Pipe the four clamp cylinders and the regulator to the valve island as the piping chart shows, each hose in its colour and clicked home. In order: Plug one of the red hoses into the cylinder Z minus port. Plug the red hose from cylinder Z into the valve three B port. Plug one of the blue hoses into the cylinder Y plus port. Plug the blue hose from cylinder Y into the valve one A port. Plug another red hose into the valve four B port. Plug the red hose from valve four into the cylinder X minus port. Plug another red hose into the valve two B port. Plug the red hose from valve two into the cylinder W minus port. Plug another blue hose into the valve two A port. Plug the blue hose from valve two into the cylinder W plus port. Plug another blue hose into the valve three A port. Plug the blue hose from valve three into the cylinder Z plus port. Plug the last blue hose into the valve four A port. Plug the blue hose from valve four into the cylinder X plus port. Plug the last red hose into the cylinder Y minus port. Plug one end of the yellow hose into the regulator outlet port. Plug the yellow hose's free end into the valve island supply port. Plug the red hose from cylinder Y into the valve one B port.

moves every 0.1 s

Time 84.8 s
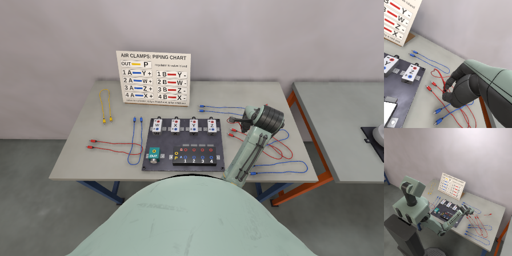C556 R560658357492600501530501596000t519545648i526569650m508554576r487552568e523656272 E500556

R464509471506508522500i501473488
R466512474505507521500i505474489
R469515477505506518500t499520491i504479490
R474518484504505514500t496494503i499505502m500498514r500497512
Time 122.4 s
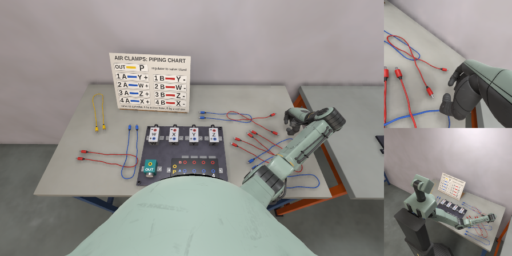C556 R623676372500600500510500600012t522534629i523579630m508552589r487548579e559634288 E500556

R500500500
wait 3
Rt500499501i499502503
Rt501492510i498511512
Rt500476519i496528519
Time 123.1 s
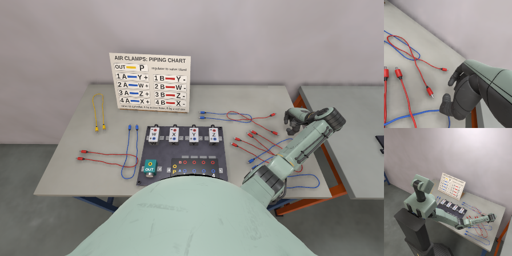C556 R623676372500600500510500600016t522532631i522582635m508552589r487548579e559634288 E500556

Rt499464518i497537515
Rt498465509i499532505
Rt498477501i501516500
Rt498489498i500508498
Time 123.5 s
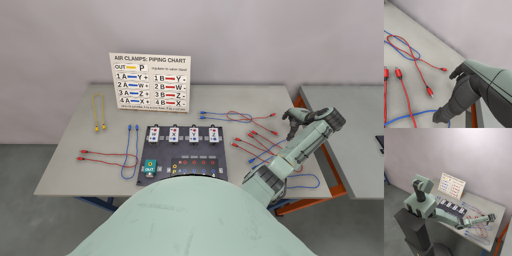C556 R623676372500600500510500600076t521492649i520622649m508552589r487548579e559634288 E500556

Rt499495499
hold
hold
B494500500
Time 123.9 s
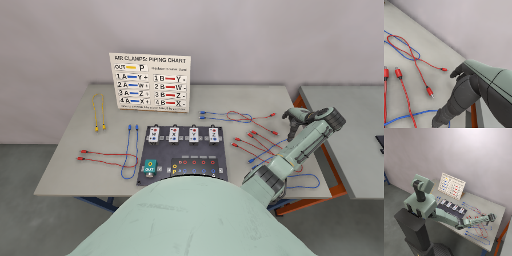C556 R623676372500600500510500600083t520487647i519625648m508552589r487548579e559634288 E500556

B482500500
B469500500
B462500500
R500497496 B462500500
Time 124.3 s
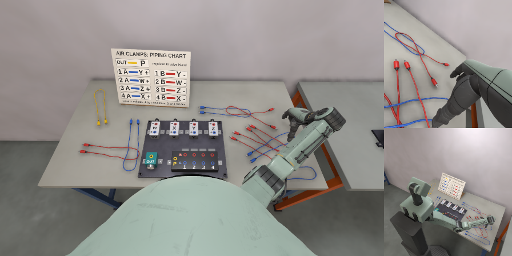C556 R623676372500600500510500600083t520487647i519626648m508552589r487548579e559634288 E500556

B470500501
B485500501
hold
hold
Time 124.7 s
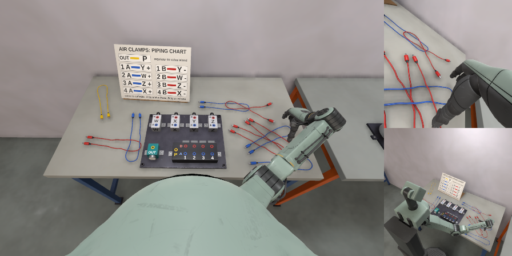C556 R623676372500600500510500600083t520487647i519626648m508552589r487548579e559634289 E500556

hold
hold
hold
R499499502500502499500t500505501i500493502
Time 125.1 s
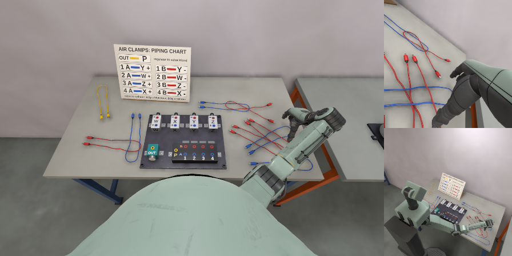C556 R623676372500600500510500600083t520487647i519626648m508552589r487548579e559634289 E500556

R497499507500504497500t500509501i500489502
R495497510500506495500t500511501i500486502
R494495512499509494500t499511500i500488500
R492492516499513492500t499511500i500489500
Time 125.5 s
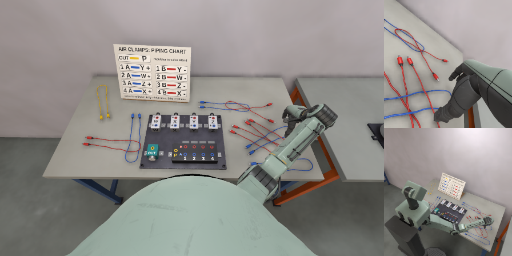C556 R622675374505600499517500598066t520497649i519613650m508552589r487548579e554636289 E500556

R491492521498515490500t500511500i500490500
R490493523497516489500t500511500i500490500
R491492523497516489500t500511500i500489500
R492492520497513490500t500511500i500489500
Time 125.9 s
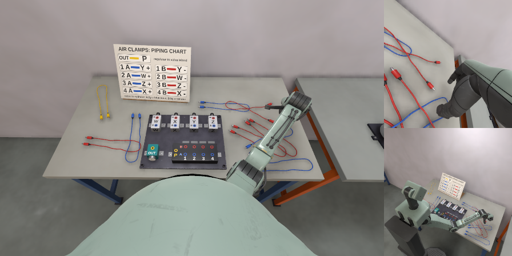C556 R619672383519598493540499592046t519510649i519599650m508552589r487548579e545638295 E500556

R494493516497510492500t500510500i500489500
R496496511498507495500t500509500i500489500
R497498507499505497500t500509500i501489500
Rt500510500i501489500
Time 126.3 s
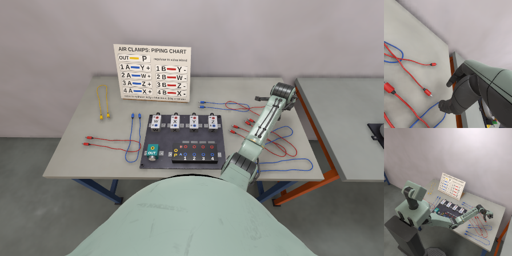C556 R617669389527595486553497585025t519524649i520584650m508552589r487548579e542636301 E500556

R499499501t500510500i500494500
Rt500499500i500498500
Rt501504499i501493499m500500499r500500499
Rt500501500i500498500m500501500r500500501
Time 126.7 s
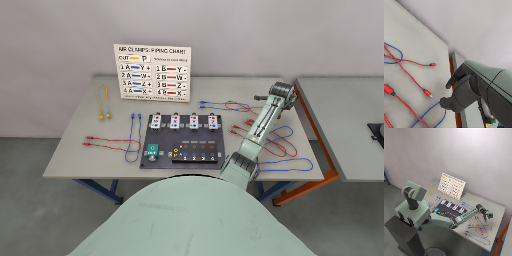C556 R616669390527595486553497585016t519530649i520578650m508552589r487548579e542636301 E500556

Rt500505500i500499500
Rt500504500m500500501r500500501
Rt501505499i501495499m500500499r500500499
R500501500499500499500t500502500i500501500m500500501r500500499
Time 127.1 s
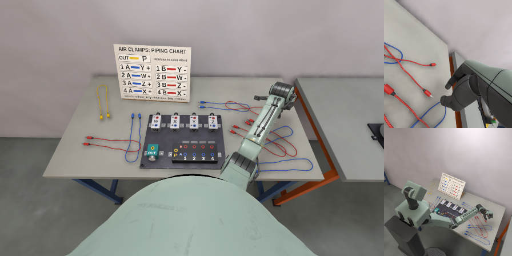C556 R616669390527595486553497585010t520535648i521575650m508553589r487548580e542636301 E500556

R499503501498500497500
R497505502497500495500m500500501
R495510503494501490500r500500501
R493514504491501486500
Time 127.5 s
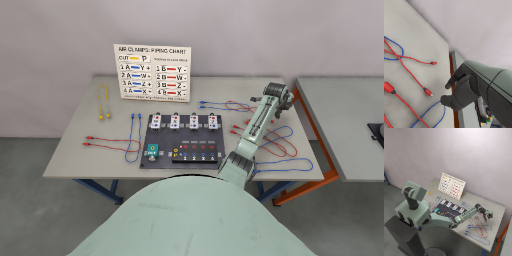C556 R616671390533593482553497585010t520536649i521577650m508553590r487548579e539636302 E500556

R491519505488501482500
R491522506487501479500
R491523506487500479500
R492522505487500480500
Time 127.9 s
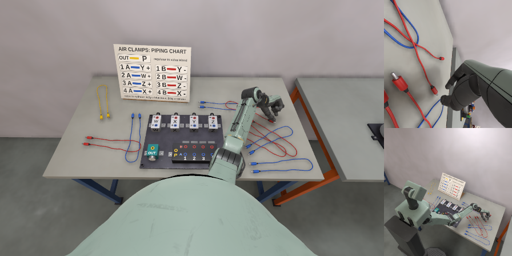C556 R613680392559572464554498584010t520536649i521577650m508553590r487548580e531636306 E500556

R494521504489500483500
R495519504492500487500
R497517502495500491500
R499513501497500494500
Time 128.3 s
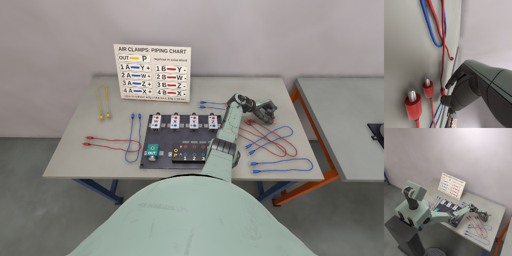C556 R612687393572553455554497584010t520536649i521577650m508553590r487548580e528631313 E500556

R499509501498499497500
R499505500499499498500
hold
hold
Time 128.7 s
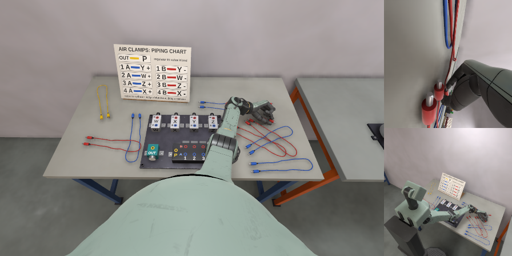C556 R612689393574549455553497584010t518536649i520577650m508553590r487548580e528629316 E500556

Rt502500500i500499500
Rt502500500
Rt502502500i500498500
Rt502505500i501495500
Ri501494500
Rt501505500i501493500
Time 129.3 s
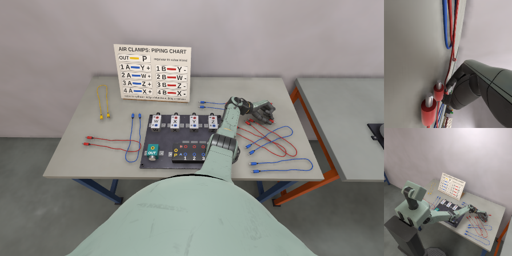C556 R612689393575549455553496585007t518538649i521576651m508553590r487548580e528629316 E500556

Rt501505500i501492499
Ri501491499
Rt501504500i502490499
Rt501501500i501495499
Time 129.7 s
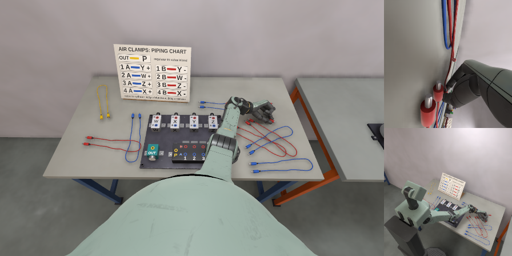C556 R612689394575549455553496585001t519542649i521572652m508553590r487548580e528629316 E500556

R500504498t501508497i502488496m500500498r500500498
Rt502516495i503481493m500499496r500500496
Rt502520493i504476491
Ri504477491m500500496r500500496
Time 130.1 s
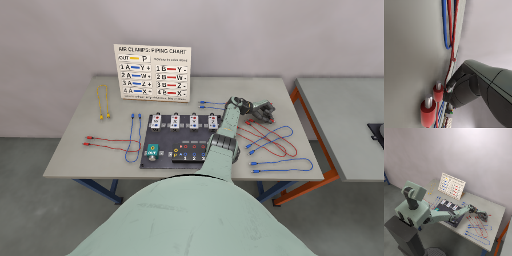C556 R612689394575549455553496585000t519544648i521571651m508552586r487548576e528629316 E500556

R500503498t502519493i504476491m500500496r500500497
R500500498t503519493m500500496r500500497
R500495498m500500496r500500497
R501486499499501501500
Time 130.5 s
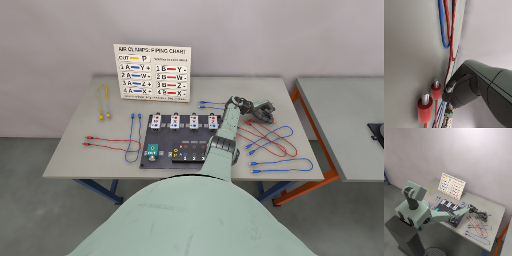C556 R612687393574549455553497584000t519544648i521570651m508552581r487549573e528630314 E500556

R501480499t502514496i503483494m500500496r500501497
R500482499t502508497i502488496r500501497
R500488500t502511497i502486496m500500497r500501497
R500494501t502510497i502488496m500501497r500501498
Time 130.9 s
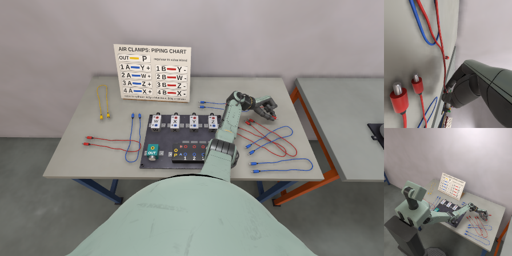C556 R612680393574550454554498584000t519542649i521570651m508552578r487550569e527632313 E500556

Rr500501498
Ri502489496m500501498r500502499
Rm500501499
hold
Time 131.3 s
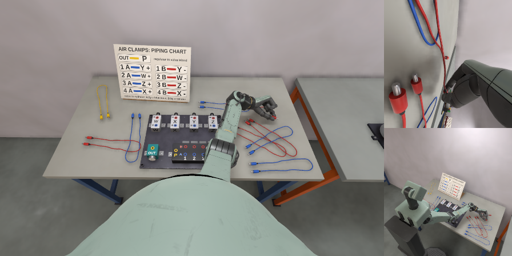C556 R612680393574550454554498584001t519542649i522570651m508554575r487552568e527632313 E500556

hold
hold
R499496499501499501500
R497491497502499503500t502514496i502487496
R496487495503499505500i502486496
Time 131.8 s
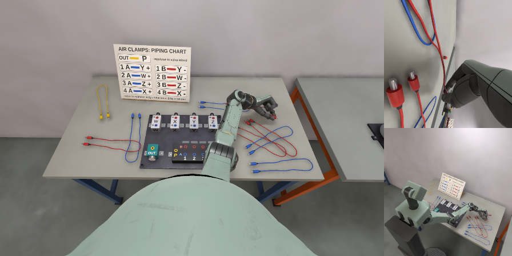C556 R611679392573552456553498585001t519542649i522570651m508554575r487552568e527634310 E500556

R495481495504498506500t503517494i503483494
R493476494504498507500t503519494i503480493
R491473493504498509500t504523492i504476491
R490471492505497510500t504525490i504474489
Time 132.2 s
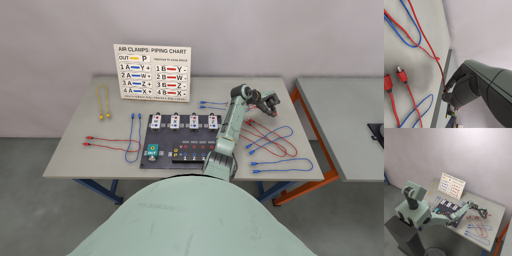C556 R607668390567564463550498587000t519543648i522570651m508554575r487552568e526639304 E500556

R489469490506497511500t504528489i505471488
R486471488506497513500i502471487
R483476486505497513500t507526489i499471486
R480481484505497513500t510526490
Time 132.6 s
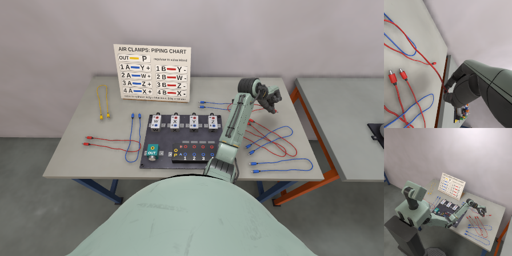C556 R600656385556579474545498589000t515545648i522569651m508554575r487552568e527643299 E500556

R478487482505497514500
R475490481505497514500i506472488
R474493480505498514500
R482495485503499510500
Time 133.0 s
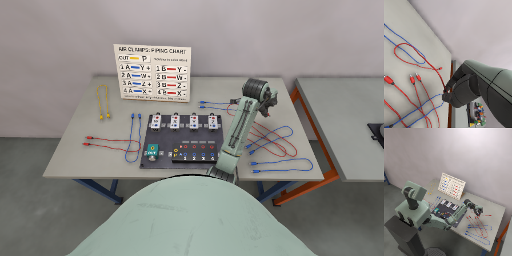C556 R589653378542589483541499591000t518543648i521569651m508554575r487552568e526647293 E500556

R493499494501500505500
hold
Rt506524491i504477491r500500499
Rt505517495i503484495
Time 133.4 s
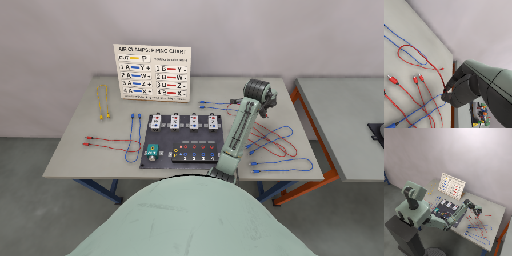C556 R587653376538591484540499591000t521543649i521569651m508554575r487552567e526647292 E500556

Rt504514496i502487496
Rt502514496
Ri502486495
Rt500514495
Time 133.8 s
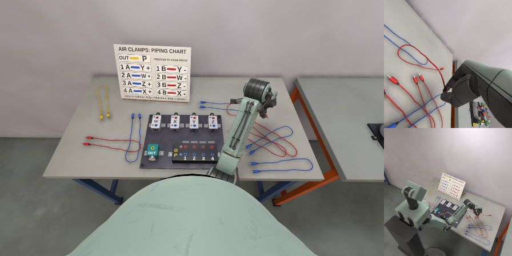C556 R587652376538591484541500591000t522543649i521570651m508554575r487552567e527647292 E500556

hold
hold
R488497491502498506500
R476495483504497512500
